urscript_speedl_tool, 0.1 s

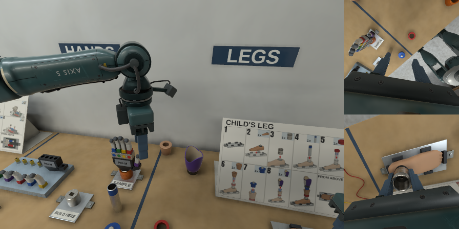R 461 482 224, -1 100 -7, -98 0 22, 37. L -79 260 321, -2 100 0, 33 1 -94, 57. Base. Camera 568, 0 47 88, 100 0 0

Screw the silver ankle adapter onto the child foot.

speedl(in_tool([0.000, 0.000, 0.000, 0.00, 0.00, 0.00]), a=5) # right
rq_move(255) # right
speedl(in_tool([0.000, 0.000, 0.000, 0.00, 0.00, 0.00]), a=5) # left
rq_move(124) # left
set_base([0.000, 0.000, 0.00])
